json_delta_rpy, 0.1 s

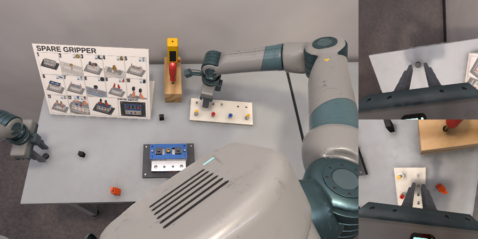R 593 -263 32, 0 0 -100, 85 -53 0, 21. L 570 407 36, 0 0 -100, 96 -29 0, 39. Base. Camera 72 36 1053, 42 -15 -90, -31 -95 1

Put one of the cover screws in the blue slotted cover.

{"right": {"rotation": {"roll": 0.2, "pitch": 0.0, "yaw": 0.0}}}
